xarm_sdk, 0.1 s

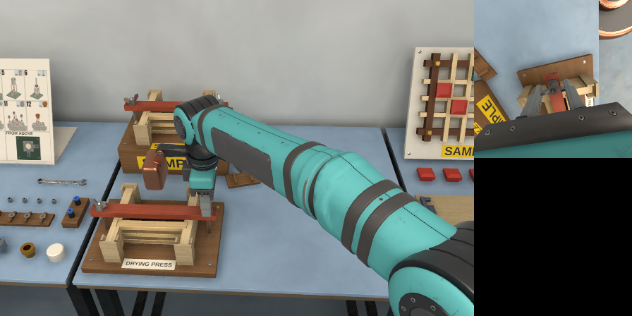R 499 240 115, 0 0 -100, -99 14 0, 41. Camera -200 213 802, 78 -5 -63, -8 -100 -2
arm.set_servo_cartesian([498.6, 240.0, 115.2, 180.0, -0.1, -98.2])
arm.set_gripper_position(319)

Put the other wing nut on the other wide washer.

arm.set_servo_cartesian([498.7, 240.7, 112.0, 179.9, -0.1, -98.2])
arm.set_gripper_position(255)
